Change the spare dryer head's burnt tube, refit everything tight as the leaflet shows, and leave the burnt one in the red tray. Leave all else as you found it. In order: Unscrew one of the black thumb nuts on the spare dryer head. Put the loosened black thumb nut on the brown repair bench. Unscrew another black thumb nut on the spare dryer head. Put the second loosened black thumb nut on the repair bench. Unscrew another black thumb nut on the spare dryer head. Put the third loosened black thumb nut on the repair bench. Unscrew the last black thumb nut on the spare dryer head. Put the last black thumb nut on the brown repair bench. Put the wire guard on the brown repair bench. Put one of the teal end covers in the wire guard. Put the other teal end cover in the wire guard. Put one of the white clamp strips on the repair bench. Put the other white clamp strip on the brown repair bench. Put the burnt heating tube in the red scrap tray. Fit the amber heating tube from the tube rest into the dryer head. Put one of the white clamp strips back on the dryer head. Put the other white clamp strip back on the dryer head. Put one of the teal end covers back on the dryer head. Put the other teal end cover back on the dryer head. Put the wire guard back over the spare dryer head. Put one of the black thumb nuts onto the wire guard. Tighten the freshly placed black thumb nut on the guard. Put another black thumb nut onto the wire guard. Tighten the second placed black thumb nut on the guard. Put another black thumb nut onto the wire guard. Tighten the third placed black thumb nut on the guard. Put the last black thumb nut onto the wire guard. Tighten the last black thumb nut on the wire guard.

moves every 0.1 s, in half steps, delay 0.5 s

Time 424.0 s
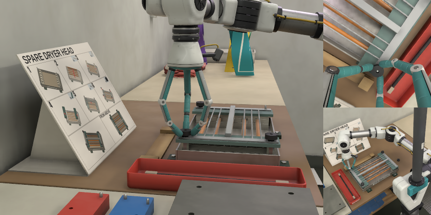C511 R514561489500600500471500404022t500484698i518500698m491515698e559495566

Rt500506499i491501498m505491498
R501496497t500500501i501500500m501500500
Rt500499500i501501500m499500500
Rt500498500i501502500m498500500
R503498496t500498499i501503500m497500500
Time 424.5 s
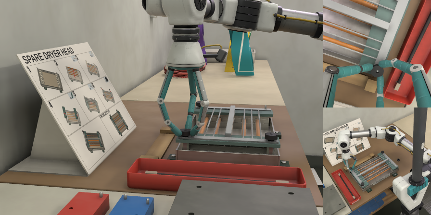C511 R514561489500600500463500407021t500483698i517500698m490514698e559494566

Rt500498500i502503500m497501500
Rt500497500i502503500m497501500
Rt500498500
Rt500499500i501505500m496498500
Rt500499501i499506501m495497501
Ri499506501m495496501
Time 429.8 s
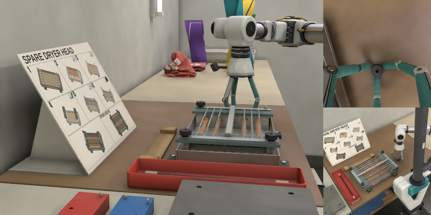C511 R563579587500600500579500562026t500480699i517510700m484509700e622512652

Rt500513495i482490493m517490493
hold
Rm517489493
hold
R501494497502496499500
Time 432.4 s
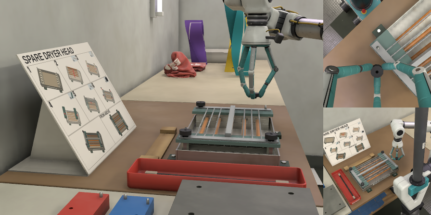C511 R572554567500600500405500469021t500483698i515509699m486508699e606505645

hold
hold
hold
R511510495
R519522493
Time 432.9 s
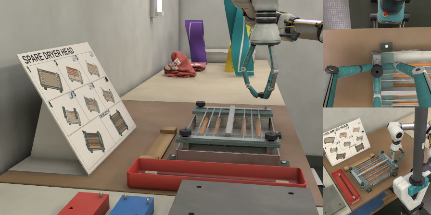C511 R575553560500600500433500426021t500483698i515509699m486508699e600505641

R519526493
R511520495
R504512495
R503510496e509502504
R501508497
R501508497501498502500
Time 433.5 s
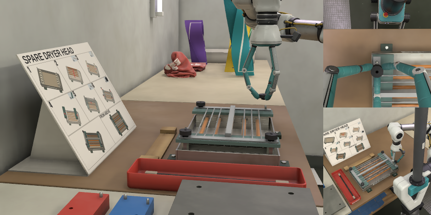C511 R577555559500600500433500426021t500483698i515509699m486508699e600507641

R501510497501492502500
R503512496500486500500
R503508496500488500500
hold
hold
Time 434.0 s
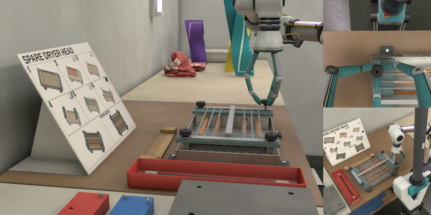C511 R577558559500600500433500426021t500483698i515509699m486508699e601507641

hold
R501500497502510499500
R501500497502524499500
R501500497500550500500
R502498499500578500500
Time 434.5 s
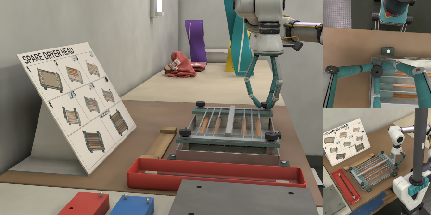C511 R577560559500600500438500422021t500483698i515509699m485508699e601509641

R504498498500610500500e514488509
R504498498500634500500
R503498496500646500500
R504498498500652500500t500511497i483491494e515484508
R503498496500654500500
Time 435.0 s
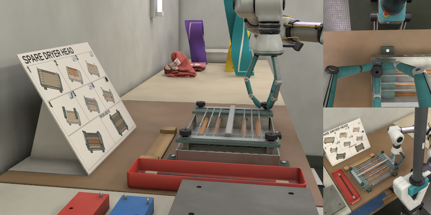C511 R577560559500600500425500433021t500483698i515509699m486509699e601508641

R503498496501656502500
R503498496501656502500e514482511
R503498496498656501500
R503498496498656501500m517487492
R503498496498656501500
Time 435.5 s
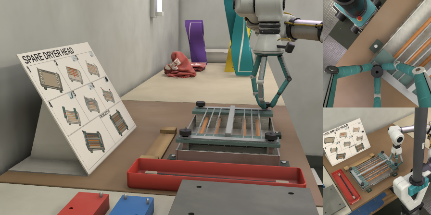C511 R577560559500600500403500524022t500483698i515509699m486509699e602504642

R501498497500656500500e511484503
R501498497500656500500
R501498497500656500500
R501496497501656502500e514478506
R501496497501656502500
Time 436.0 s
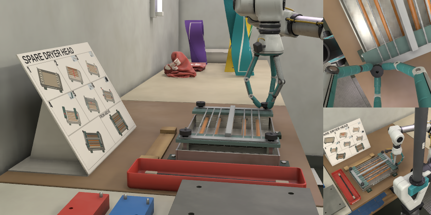C511 R577560559500600500479500598021t500483698i515509699m486509699e603501642

R501496497500656500500
R501498497500656500500
R501496497500656500500e514480506
R501496497500656500500
R501496497501656502500
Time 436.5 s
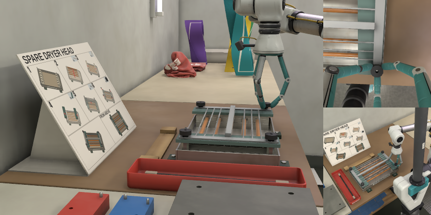C511 R577560559500600500579500561021t500482699i515509699m486508699e604496642

R501496497500656500500
R501496497500656500500e513482503
R501496497500656500500
R502496499500648500500
R502496499500606500500
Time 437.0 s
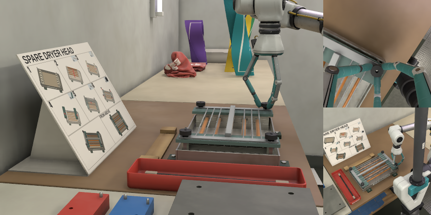C511 R577560559500600500590500456021t500482699i515509699m486508699e605493642

R502496499500558500500
hold
hold
Rm516487493
hold
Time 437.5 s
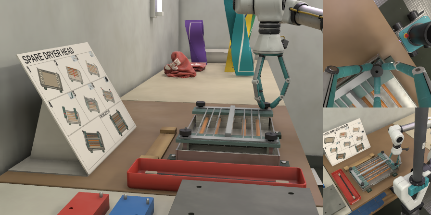C511 R577560559500600500502500400021t500482699i515509699m486508699e607489642

R504496498500496500500t500506498i491495497m508494497
R504496498500490500500t500499500i500500501m501500500
R504496498500468500500i501500500m500501500e506502504
R501496497500436500500t500498500i501501500m499501500
R501498497500402500500t500498500i502501499m499501499
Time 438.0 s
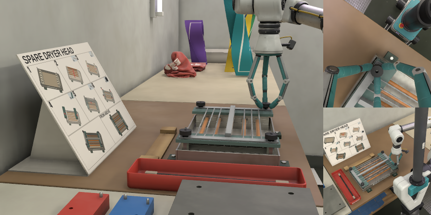C511 R577560559500600500486500401022t500483699i515509699m486508699e607489642

R501498497500374500500t500497500i503501500m499501499e501520506
R501498497500356500500
R501498497500348500500t500499500
R501498497500346500500i501501500m498501500e500522504
R501498497500346500500t500499501i501501500m498501501
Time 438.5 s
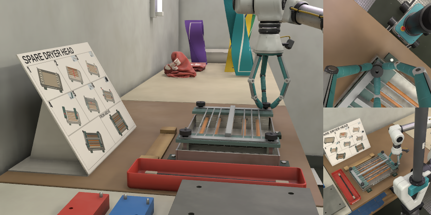C511 R577560559500600500509500400026t500480699i516510699m483510700e607490642

R503498496500344500500i501501500m498501501
R503498496500344500500e501522506
R501498497500344500500
R501498497499344503500
R501498497498344501500e505520506
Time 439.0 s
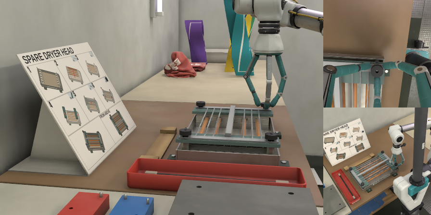C511 R577560559501600500594499467032t500478699i519511699m481511699e605494642

R501498497500344500500
R501498497500344500500
R503498496500344500500
R503498496500346500500e503520505
R503498496500346500500
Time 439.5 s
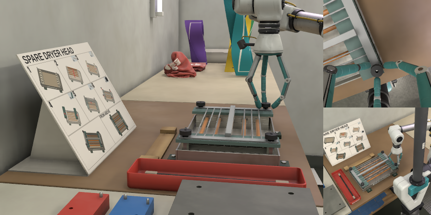C511 R577560559500600500578500562033t500477700i520512699m480512700e604498642

R501498497500344500500
R501498497500344500500e505518506
R501498497500344500500
R501498497500344500500
R503498496500344500500
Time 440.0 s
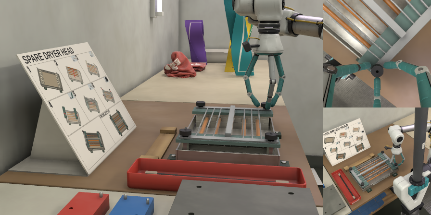C511 R577560559500600500478500598033t500477700i520512699m480512700e603502642

R501498497500346500500e503522505
R502498499500346500500
R502498499500344500500
R501498497500370500500e504514503
R501498497500418500500
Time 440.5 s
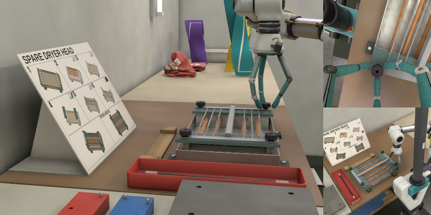C511 R577560559500600500403500523033t500477700i520512699m480512700e602506642

hold
hold
hold
hold
R503498496500502500500t500504500i498498500m502498500
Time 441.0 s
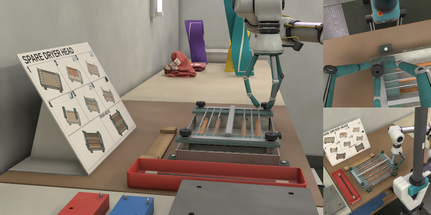C511 R577560559500600500431500428033t500477700i520512699m480512700e601509641

R503498496500506500500t500506500i496497500m504497500
R503498496500512500500t500506500m504497500
R501498497500524500500t500506500i496498500m505498500
R501498497500548500500t500500499i496498500m501500500
R500498496500576500500t500503499i499500499m502499499
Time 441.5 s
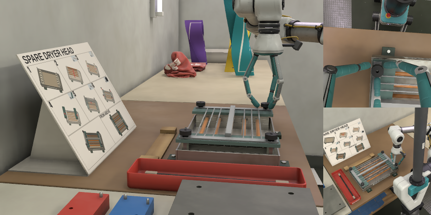C511 R577560559500600500438500421032t500478700i520512699m480511700e601509641

R500498496500608500500t500508497i492496497m507494497
R501498497500632500500t500512497i486495495m513490495e514482506
R501498497500646500500
R501498497502652499500t500512496i486496495
R501498497500654500500t500512496i484495495m514489494
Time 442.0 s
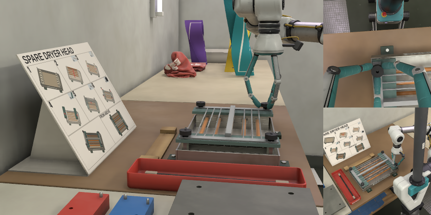C511 R577560559500600500421500439024t500482700i517508700m484510700e601508641

R501498497500656500500t500514495i482494494m516488493e512486505
R502496499501656502500i482494494m517487493
R502496499502656499500e513482507
R502498499500656500500i481494494
R502498499500656500500e513482504
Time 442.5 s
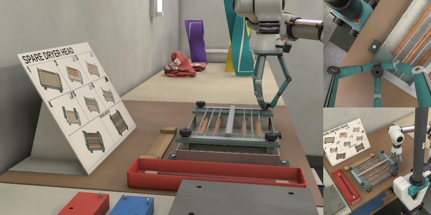C511 R577560559500600500406501534021t500484699i515507699m485510699e602505642

R502498499500656500500
R504496498502656499500
R504498498500656500500e513480504
R504498498500656500500
R504496498500656500500
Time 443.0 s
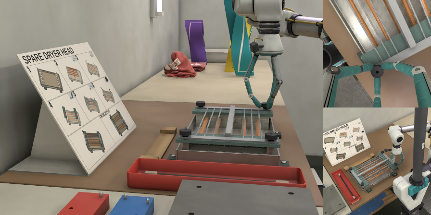C511 R577560559500600500490500600021t500484699i515507699m485509699e603501642

R504496498500656500500i481495494m516487493e513480503
R503498496502656499500
R504498495502656499500
R504498495500656500500
R502498495500656500500e514480506
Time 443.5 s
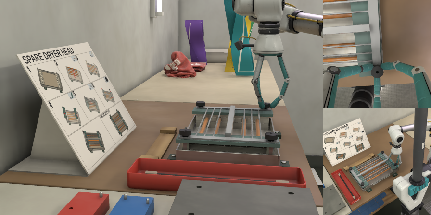C511 R577560559500600500585500552021t500484699i515507699m485509699e605497643

R502496495500656500500
R502496495500656500500
R502496495500654500500
R500498496500646500500e513482503
R500498496500606500500
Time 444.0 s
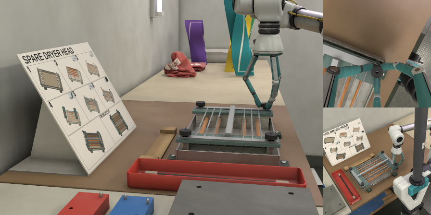C511 R577560560500600500578500437021t500484699i514508699m484509699e606493643

hold
R500496496500524500500
hold
hold
hold
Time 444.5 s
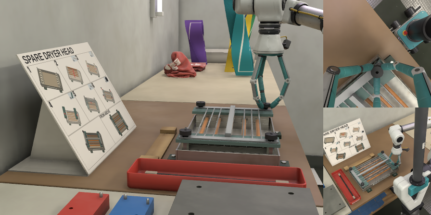C511 R578560559500600500496500400021t500484699i514508699m484508699e607489642

hold
R498498496500492500500t500507498i491497497m509494497
R498498496501480502500t500501500i500500501m500500501
R500498496501450502500t500499500i501501500m499501500
R500498496500418500500t500499500i501501500m499501500
R499498498500384500500t500498499i501501499m498501499
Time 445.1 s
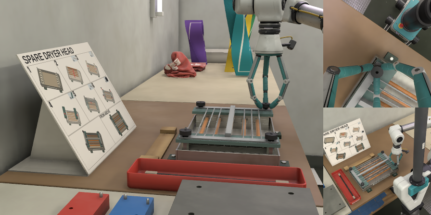C511 R578560559501600500485500401021t500484699i514508699m484508699e607488642

R499498498500362500500t500498500i502501500m498501500e504522507
R501498497500350500500t500497500i503502500m497502500
R503498496500346500500t500498500
R503498496500344500500m499501500
R501498497500344500500t500499500i502500500e501524506
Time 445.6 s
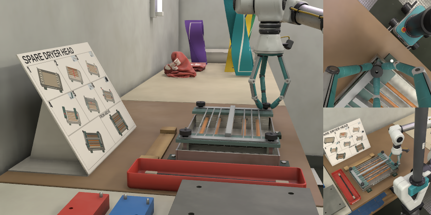C511 R577560559500600500516500401026t500481700i516509699m482509700e606490642

R502498499500344500500
R501498497500346500500i501500500e504518507
R501498497500346500500t500499500m500501500
R501498497500344500500
R503498496500344500500e504520507
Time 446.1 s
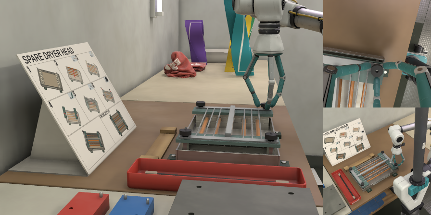C511 R577560559500600500594500467032t500478699i519511699m479511700e605495642

R501498497498344501500
R504498498498344501500
R504498498500344500500
R501498497500344500500e502520504
R501498497500344500500
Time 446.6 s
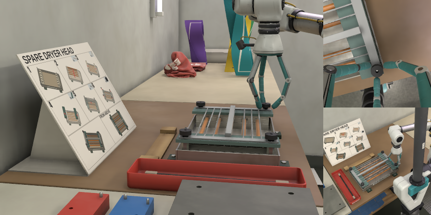C511 R577560559500600500571499570034t500477699i520511699m479512700e603498642

R501498497500344500500
R501498497500344500500e502518504
R501498497500346500500
R501498497500346500500
R503498496500344500500e502522504
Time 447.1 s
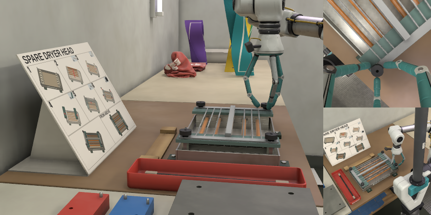C511 R577560559500600500467500595034t500477699i520511699m479512700e603502642

R501498497500344500500
R501498497500344500500e504516503
R501498497500352500500
R503498496500394500500
R503498496500442500500
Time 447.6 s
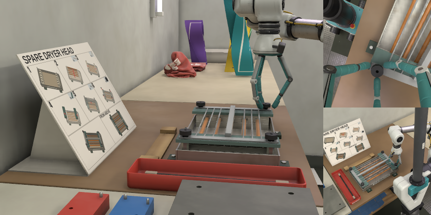C511 R577560559500600500401500512034t500477699i520511699m479512700e601506642

hold
hold
hold
hold
R501498497500502500500t500504500i496498500m505497500
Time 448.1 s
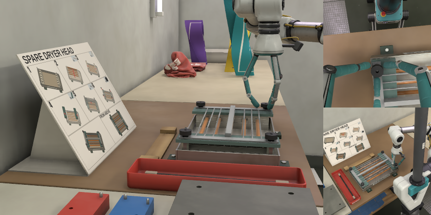C511 R577560559500600500434500425034t500477699i520511699m479512700e601509641

R501498497500506500500
R501498497500514500500t500504500i496498500
R501498497500524500500t500504500i496498500m505497500
R501498497501548502500t500504500i496498500m505497500
R501498497501574502500t500502500i497499499m503498499
R501498497500608500500t500506497i490496496m509494496e513486507
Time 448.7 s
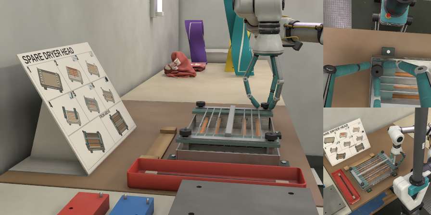C511 R577560559500600500438500421030t500479699i518510699m482511700e601509641

R501498497500632500500t500511495i483492493m515490493
R501498497500646500500t500513495i481491493m517489492
R504498498500652500500i482493493m516489493e514482506
R503496496500656500500i482493494
R503496496500656500500
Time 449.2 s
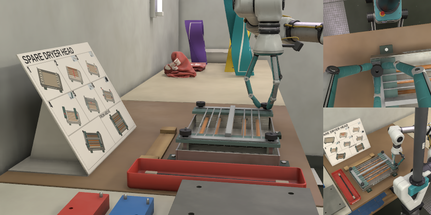C511 R577560559500600500417500445024t500481700i516508700m485510700e601508641

R501496497500656500500m516488493
R502498499500656500500e515484508
R504496498500656500500
R503496496500656500500
R503498496500656500500i481494494e512484505
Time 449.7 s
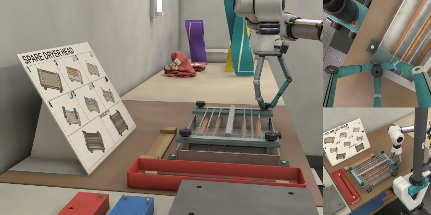C511 R577560559500600500411500545021t500483698i515507699m486509699e602504642

R503498496500656500500
R503496496500656500500
R503496496500656500500e514482506
R503496496500656500500
R503496496500656500500
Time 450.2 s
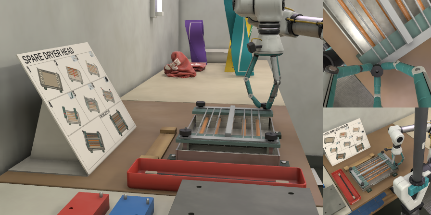C511 R577560559500600500501500600021t500483698i515507699m486509699e603501642

R503498496500656500500e513482504
R501498497500656500500
R501496497500656500500
R501496497500656500500e513484503
R501496497500656500500
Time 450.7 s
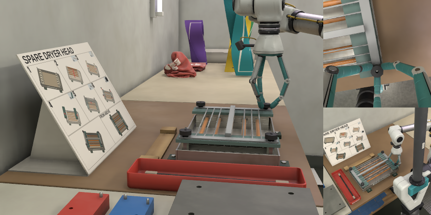C511 R577560559500600500591500542021t500483698i515508699m486509699e605497643

R500496496500656500500e513480503
R501498497500656500500
R501496497500646500500
R501496497500606500500e513486504
R501496497500558500500t500511497i481494493m516488493
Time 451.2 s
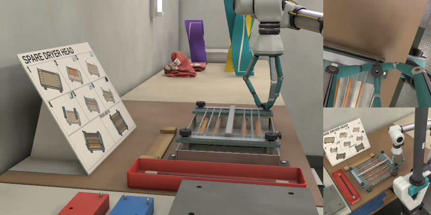C511 R577560559500600500578500437021t500483698i515508699m485509699e606493643

hold
hold
hold
hold
R501498497500494500500t500506499i491497497m509494497
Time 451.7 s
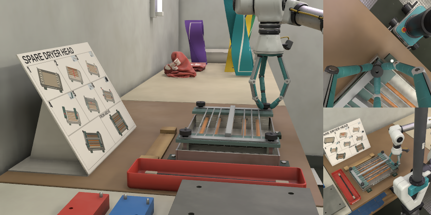C511 R577560559500600500492500400021t500483698i515508699m485509699e607489642

R501498497500482500500t500499500i500499500m501500500
R501496497500452500500i501500500m499500500
R501498497500420500500t500499500i501501500m499501500
R501498497500386500500t500498500i502501500m499501500
R501498497500364500500t500498500i502501500m498502500e499520503
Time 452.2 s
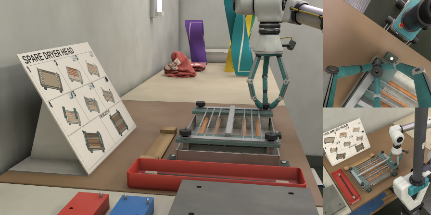C511 R577560559500600499488499401022t500482699i514509699m484508699e607489642

R501498497501352502500
R503498496501346502500t500500499
R503498496501344502500t500500499i502501500m498501500e500522504
R503498496500344500500t500499501
R501498497500344500500t500498501i502501500e502516504
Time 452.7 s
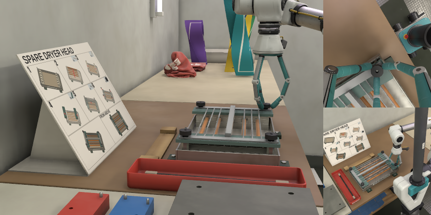C511 R577560559500600499544499410028t500479699i517510699m482510700e606492643

R501498497500344500500
R501498497501344502500t500499500
R501498497501344502500
R504498498500344500500e502522504
R503498496500346500500
